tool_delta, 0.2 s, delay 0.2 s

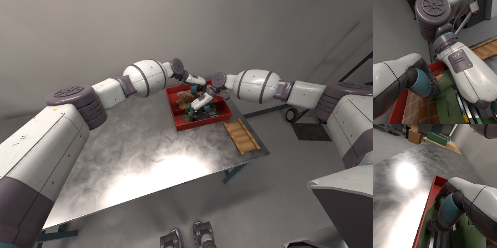R 74 642 494, 1 98 -20, -98 -2 -18, 46, tips 21 13 153, 21 103 155, 9 55 93. L 87 584 627, 18 98 -9, -92 14 -38, 0, tips 20 -48 151, 25 -66 153, 8 -56 79. Base. Head -14 54. Camera 674, 0 81 58, 100 0 0

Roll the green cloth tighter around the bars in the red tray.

R495500499499497504499t499501500i500499500m500500500 L500500500t505472488i505526488m500500500 B500500500 E501500
